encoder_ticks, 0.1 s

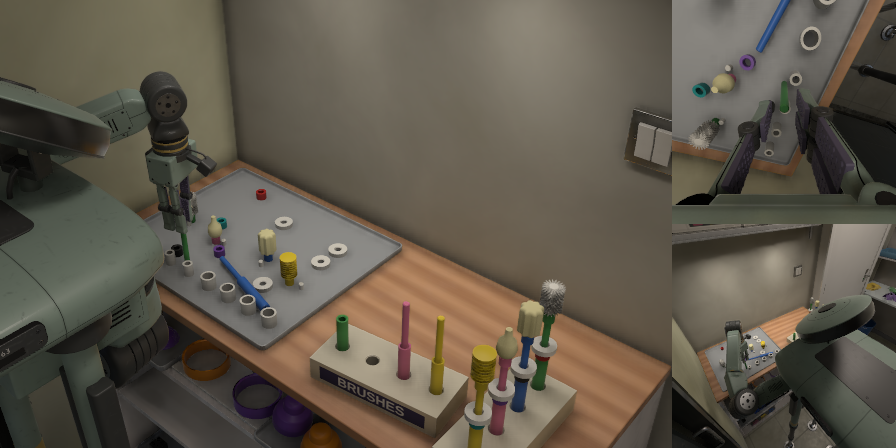R joints -101 107 64 119 62 103 47, 518 219 119, 0 0 -100, -95 -31 0, 26. Torso joints 591. Base. Camera -240 -874 993, 60 56 -57, 67 -74 -2
897,3266,2778,3406,2753,3218,2579,26,591,0,0,2048

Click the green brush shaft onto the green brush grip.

894,3248,2801,3429,2777,3201,2574,26,591,0,0,2048
